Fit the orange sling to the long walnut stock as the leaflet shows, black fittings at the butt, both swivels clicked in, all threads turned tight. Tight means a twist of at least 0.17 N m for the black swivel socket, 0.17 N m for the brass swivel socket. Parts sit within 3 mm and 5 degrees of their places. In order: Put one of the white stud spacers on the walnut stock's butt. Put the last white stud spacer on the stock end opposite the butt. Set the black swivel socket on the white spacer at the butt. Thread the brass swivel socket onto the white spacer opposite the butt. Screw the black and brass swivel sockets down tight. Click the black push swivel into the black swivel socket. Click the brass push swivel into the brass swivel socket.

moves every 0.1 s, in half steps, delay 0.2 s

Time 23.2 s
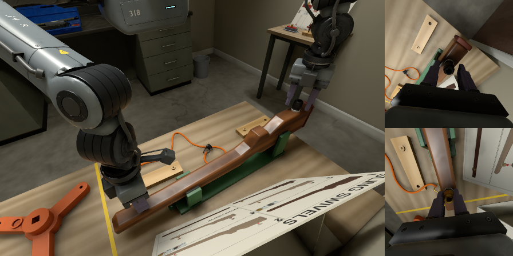C543 R463608297500600500549500413024e407503330 L576588364500600500592500461044e580496434

L499502502500404500500e498498499
L500500500500406500500
L500498500500424500500
L500500500500460500500
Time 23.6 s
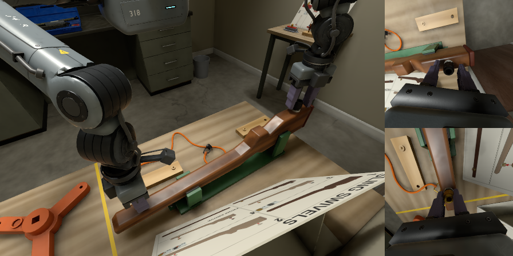C543 R463608297500600500549500413024e407503330 L576588364500600500595500532044e580496433

hold
hold
hold
L499500502
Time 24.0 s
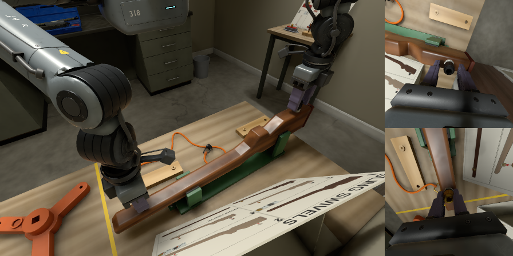C543 R463608297500600500549500413024e407503330 L576588363500600500583500556044e581497434

hold
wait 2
L500500500502500501460
L499500502502500501460
L499502502500500500460
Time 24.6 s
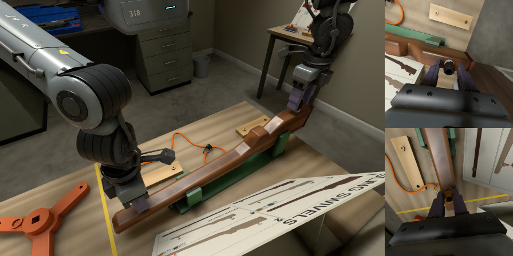C543 R463608297500600500549500413024e407503330 L576588364500600500583500556044e581497434

hold
L502500501500500500468
hold
R500500500500524500500 L500500500500524500500
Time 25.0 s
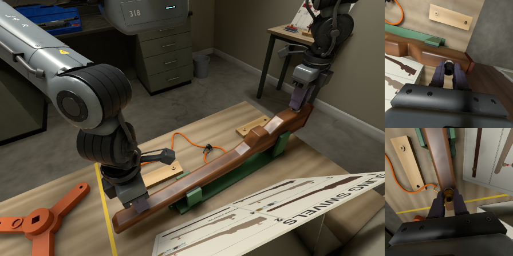C543 R463608297500600500549500413024e407503330 L576588364500600500583500556023e581497434

R500500500500566500500 L500500500500568500500e496482499
R500500500500594500500 L500500500499598502500
R500500500500602500500 L498502499499606502500
R500500500500602500500 L498502499500606500500e492476497
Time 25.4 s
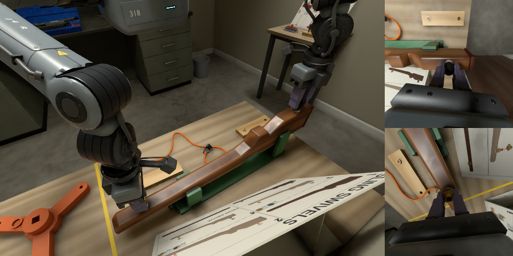C543 R463608297500600500508500400024e406506330 L576588364500600500599500515023e580495433

R500500500500604500500 L498502499500608500500
R500500500500604500500 L498502499499608502500
R502500501500604500500 L498502499499606502500e497492500
R502500501500604500500e498512499 L497502500500606500500
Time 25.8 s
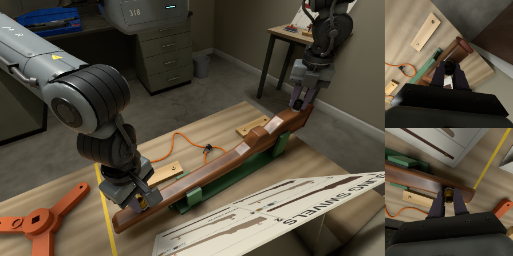C543 R463608297500600500434500425024e404511330 L576588364500600500578500437023e578490432

R502500501500604500500e500500500 L497502500499608502500e500498500
R502500501498602499500 L497502500500608503500e504506501
R502500501500602500500e500498500 L497502500500606500500e503504500
R502500501500604500500 L497502500500606500500e502504501
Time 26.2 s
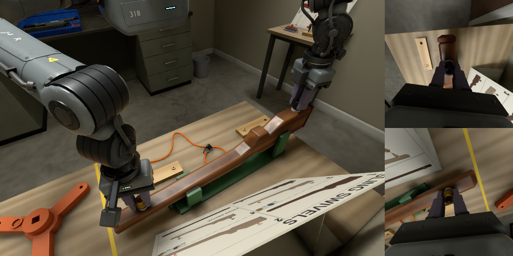C543 R463608297500600500400500494024e404513330 L576588364500600500507500400023e578489432

R502500501498604499500e498498499 L497502500502608501500
R502500501500602500500e500496500 L496502502502606501500e502502501
R502500501500604500500e504498498 L496502502500606500500
R502500501498604499500e500500500 L498502503502608501500e501506498
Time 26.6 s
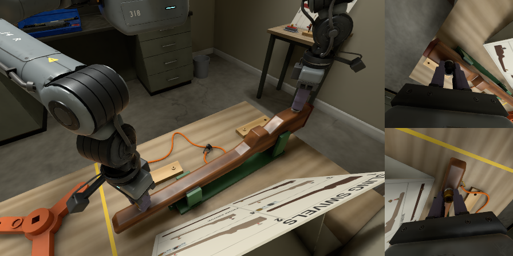C543 R463608297500600500420500560024e404512330 L576588363500600500439500421023e578489432

R502500501498604499500e501494498 L498502503502608501500
R502502501500604497500 L498502503500606500500e500500497
R502500501498604499500e497502500 L498502503502606501500e502506501
R502500501500602500500 L499502502502606501500e500504500
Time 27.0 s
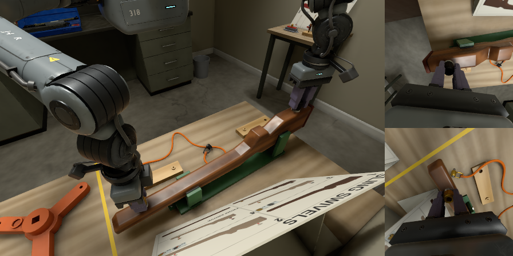C543 R463608297499600500487500599024e404512330 L576588363500600500400500491023e578489432

R502500501500602500500e503498500 L499502502500606500500e500500500
R502502501498604499500e500498500 L500502503500608500500e500498500
R502502501500604497500e500498500 L500502503500606500500e502504501
R502502501501604498500 L500502503500606500500
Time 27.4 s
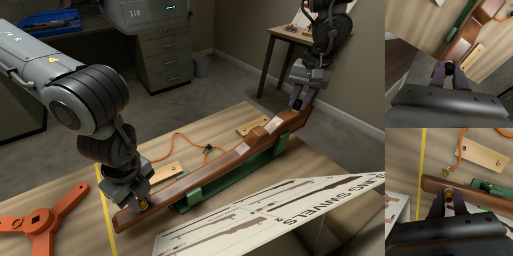C543 R463608297500600500569501572024e404512330 L576588363500600500433500574023e578489432

R502500501500604500500e500510500 L499502502500608500500
R502500501500580500500 L502502501500582500500
R500500500500536500500 L500502500500538500500
hold
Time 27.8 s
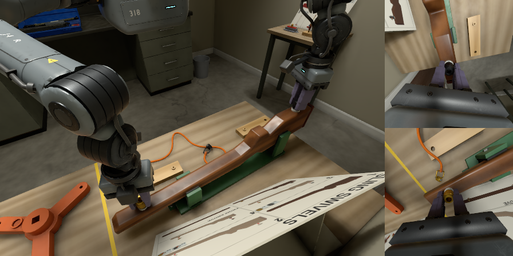C543 R463608297499600500599501513024e404513330 L576588364500600500496500600023e577487432

R500500500500502500500
hold
hold
R502502501500500500510 L502502501500498500510
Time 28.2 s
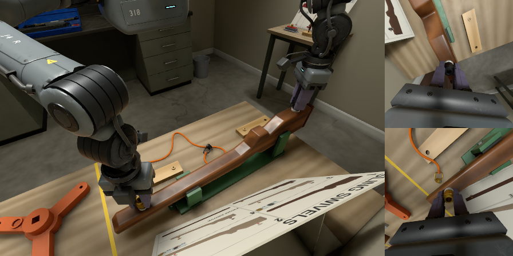C543 R463608297499600500600501503024e404514330 L576588364500600500505500600023e577486431

R502502501500500500509
hold
L500500500
R500500497 L500498500500500500500
hold
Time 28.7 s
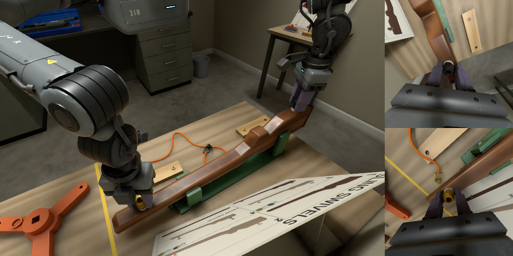C543 R463608297500600500600500503034e404514330 L576589364500600500505500600033e577487431

R500500500500476500500 L501500498500476500500
R499500502500436500500 L501500498500434500500
R500498500500410500500 L500500500500406500500
R500500500500402500500e505478497 L500500500500400500500
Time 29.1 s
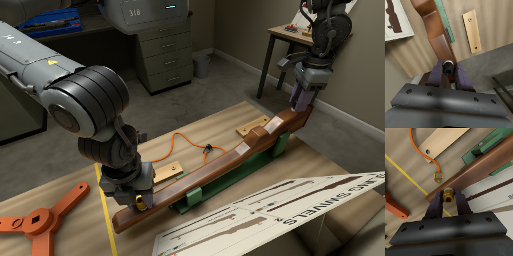C543 R463608297499600500599501511033e404514330 L576588364500600500498500600033e577487431

R500500500500400500500 L498500499500400500500
R498500499500400500500 L500500500500398500500
R500500500502400501500 L500500500500398500500
R502500501500400500500e512474501 L500500500501398498500
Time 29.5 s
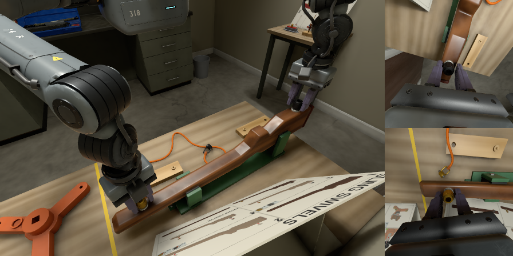C543 R463608297500600499559500580033e405509330 L576588364500600500424500565033e580494433

R500500500500400500500 L500502500501398498500e502504501
R498498499500402500500 L500502500500398500500
R499500502500402500500 L499500502500398500500e500502500
R500500500500400500500e504492501 L500498500500398500500e500498500
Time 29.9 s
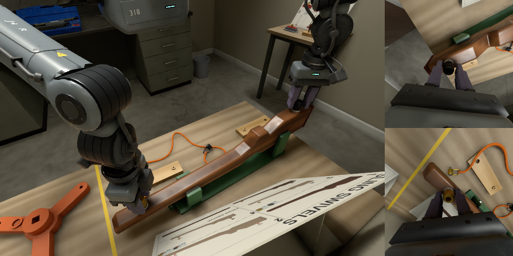C543 R463608297500600500487500599033e407504330 L576588364500600500400500492033e580496433

R500500500500400500500e500504500 L501500498500400500500e500498500
R500500500500402500500 L502502501500398500500e500500500
R500500500500402500500e502500501 L500500500500398500500e500498500
R503500500500400500500 L500498500500400500500e498498499
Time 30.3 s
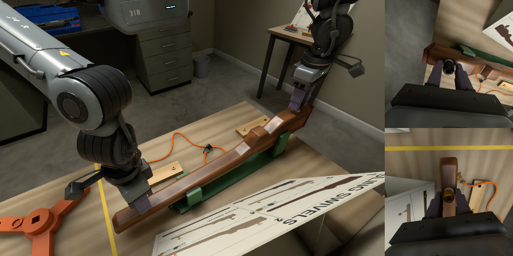C543 R463608297500600500428500569033e407503330 L576588364500600500428500430033e580496433

R500502500500400500500e496504499 L500500500500398500500
R500498500500400500500e496506499 L499500502500398500500e500500500
R497500500500402500500e498502499 L500500500500398500500e498496499
R500500500500402500500 L500500500500398500500e498494499
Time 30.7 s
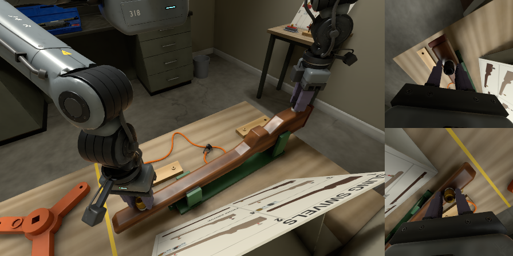C543 R463608297500600500400500490033e407503330 L576588364500600500509500400033e581496434

R500500500500400500500e500498500 L500502500502398501500
R502500501500400500500e496508499 L500500500500400500500e498498499
R498502499500402500500 L500500500500400500500
R501500498500400500500e500498500 L500498500500398500500e498496499
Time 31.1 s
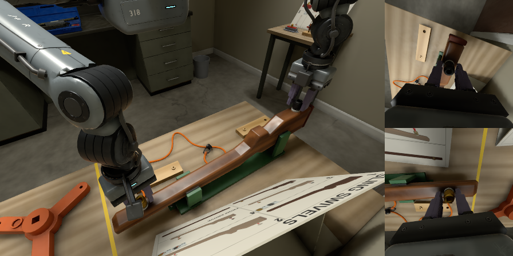C543 R463608297500600500435500424033e407503330 L576589364500600500577500436033e580496433

R501498498500400500500 L500500500500398500500
R499500502500402500500e497502500 L498500499500398500500e502502501
R500500500500400500500e496506499 L499502502502398501500e498498499
R497502500500400500500e500502500 L500500500500400500500
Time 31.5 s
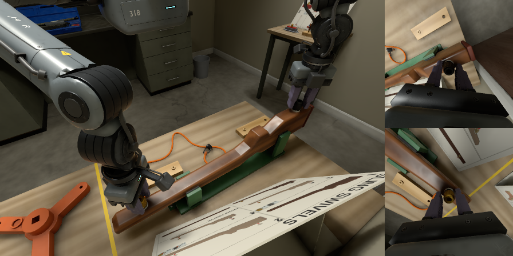C543 R463608297500600500506500400033e408503330 L576588364500600500600500508033e580496433

R500498500500424500500 L500500500500422500500
R502500501500464500500 L502500501500462500500
hold
R500500500 L500500500
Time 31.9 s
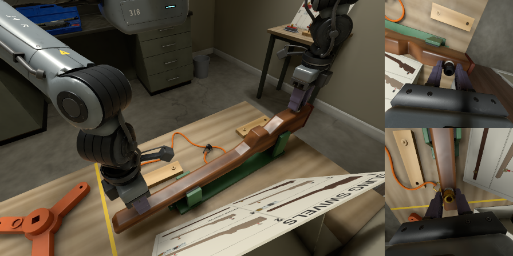C543 R463608297500600500564500423033e408502330 L576588364500600500575500566033e581497434

hold
R498500499500500500467 L500500500500500500467
hold
R500500500
hold
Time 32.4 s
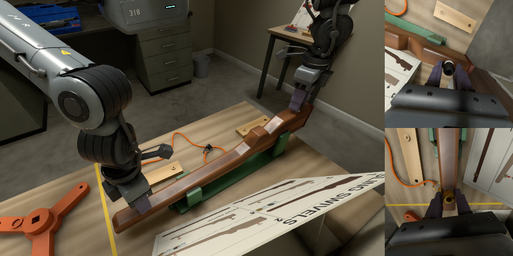C543 R463608297500600500565500424033e408502330 L576588364500600500574500567033e581497434

hold
hold
R500500500500524500500 L500500500500524500500
R500500500500564500500 L500500500500566500500
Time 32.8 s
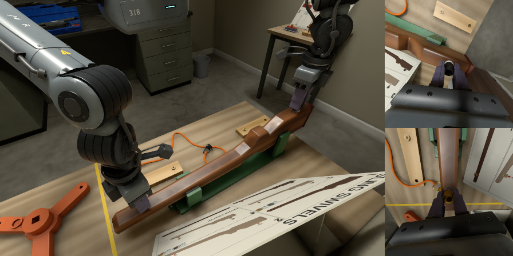C543 R463608297500600500565500424024e408502330 L576588364500600500574500567023e581497434

R500500500500590500500 L500500500500592500500e494480498
R500500500500598500500 L500500500500600500500
R500500500500600500500 L498500499500602500500
R500500500500600500500 L498500499500602500500e491476495
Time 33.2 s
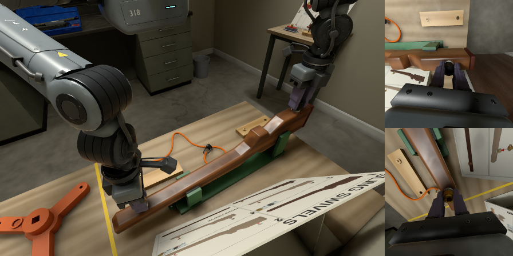C543 R463608297500600500509500400024e406506330 L576588364500600500599500511023e580494433

R500500500500598500500 L498500499500602500500
R502500501500598500500 L498500499500602500500
R502500501500600500500 L498500499500602500500e497494498
R502500501500600500500e497508500 L497500500500602500500e503504502
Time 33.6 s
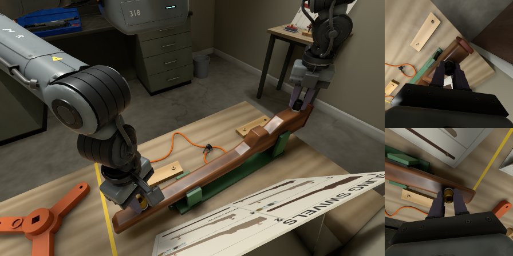C543 R463608297500600500438500422024e404511330 L576588364500600500578500438023e578490432

R502500501498600499500e498498499 L497500500500602500500
R502500501498600499500e500498500 L497500500500602500500e500500500
R502500501500598500500e503498500 L497500500500602500500
R502500501500598500500 L497500500500602500500e500502500
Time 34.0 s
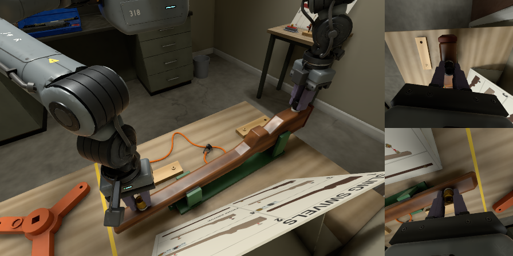C543 R463608297500600500402500478024e404512330 L576588364500600500521500402023e578489432

R502500501500600500500e502498501 L497500500500602500500
R502500501500600500500 L497500500500602500500e501506498
R502500501500598500500e502494501 L496500502502602501500
R502500501500600500500 L496500502502602501500e502506501
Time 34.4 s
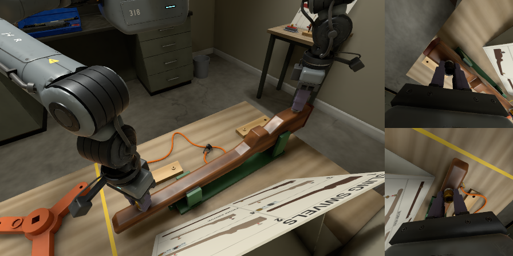C543 R463608297500600500420500560024e404513330 L576589363500600500438500422023e578489432

R502500501500600500500e503500500 L498500503500602500500
R502500501498600499500 L498500503502602501500e502502501
R502500501498600499500e498496499 L498500503502602501500
R502500501500598500500 L498500503500602500500e502504501
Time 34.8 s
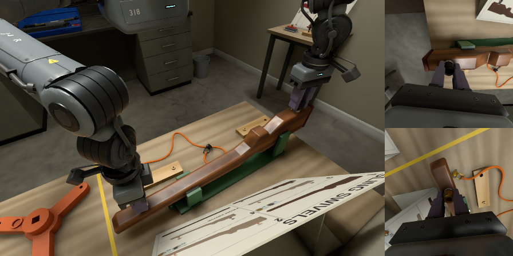C543 R463608297500600500484500599024e404513330 L576589363500600500401500489023e578489432

R502500501500598500500e499502502 L499500502502600501500
R502500501498600499500e500498500 L499500502502600501500e498502499
R503500500500600500500e502496501 L499500502500602500500e503502502
R503500500500600500500e502498501 L500500503500602500500e502500501
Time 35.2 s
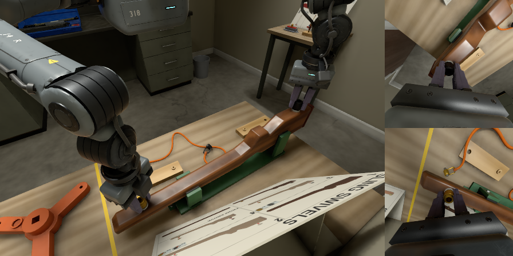C543 R463608297500600500557500582024e404513330 L576589363500600500422500562023e578489432

R503500500498600499500 L500500503500602500500
R502500501498600499500 L499500502500602500500
R500500500500576500500 L500500500500578500500
R500500500500536500500e500502500 L500500500500536500500
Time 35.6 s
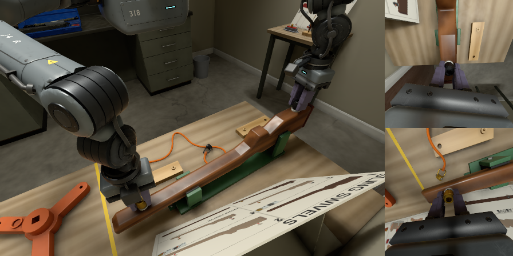C543 R463608297500600500598500519024e403515330 L576589364500600500489500599023e577487432

hold
hold
L502500501500500500500
hold
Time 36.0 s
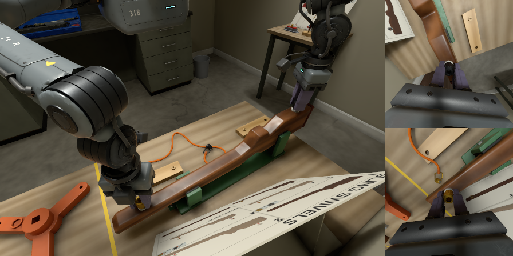C543 R463608297500600500600500503024e403515330 L576589364500600500505500600023e577486431

hold
R500500500500500500510 L500500500500500500510
R500500500500500500509
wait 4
R500500500500474500500 L500500500500476500500
R500500500500432500500 L500500500500434500500
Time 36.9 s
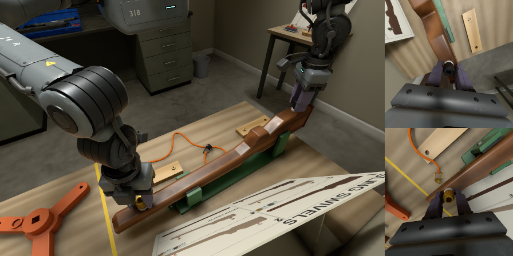C543 R463608297500600500600500503033e403515330 L576589364500600500505500600033e577486431

R501500498500404500500e504482501 L500500500500408500500
R502500501500396500500 L500500500500400500500
R500500500500396500500 L500500500500398500500
R500500500500396500500e507474498 L500500500500398500500
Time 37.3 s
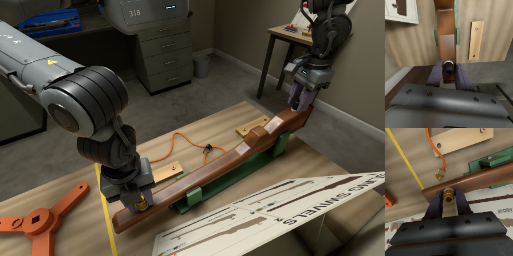C543 R463608297500600500583500555033e404512330 L576589364500600500454500589033e579491432

R500498500500394500500 L500500500500398500500
R500498500500394500500 L500500500500398500500
R500502500500396500500 L500502500502400501500e503516500
R500500500499396502500 L500500500500400500500e500500500
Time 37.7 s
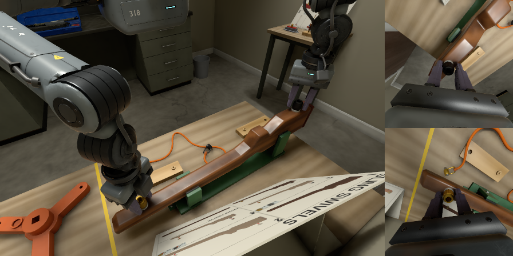C543 R463608297500600500517500598033e405507330 L576589364500600500405500530033e580496433

R500500500500394500500 L500500500500398500500
R500500500500394500500e504488501 L500500500500398500500e498496499
R500500500500396500500e500500500 L500500500501398498500
R501498498500394500500 L500498500500398500500e498496499
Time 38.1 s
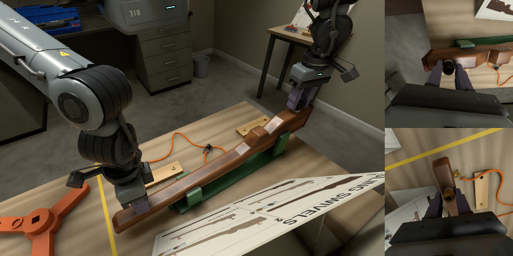C543 R463608297500600500441500580033e407503330 L576589364499600500411499454033e580496433

R498500499500394500500e500500500 L502502501500398500500
R502500501500396500500e497506500 L502500501500398500500e500496500
R499502502500396500500e500502500 L499500502500398500500
R500498500500394500500e500502500 L498498499500398500500e500500500
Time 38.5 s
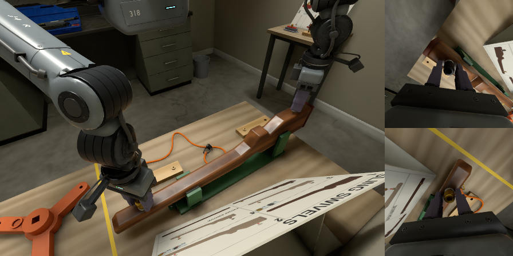C543 R463608297500600500401500512033e407503330 L576589364500600500470500405033e580496433

R500498500500394500500 L500500500502398501500e497498495
R500500500500396500500e500500500 L500500500500400500500e498498499
R501500498500394500500e497506500 L500500500500400500500e500498500
R497502500500394500500e500502500 L500500500500398500500
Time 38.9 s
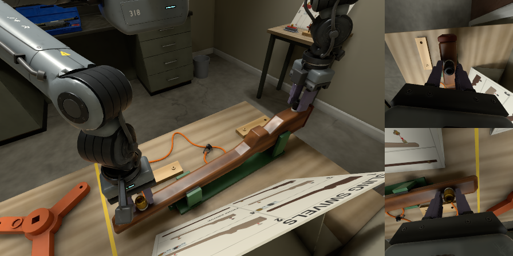C543 R463608297500600500423500436033e408503330 L576589364500600500546500411033e580496433

R500500500500396500500e498500499 L500500500500398500500e500500500
R500500500500396500500 L500500500500398500500e500500500
R500500500500394500500e500502500 L500500500500398500500e498496499
R501498498500394500500 L500500500502398501500
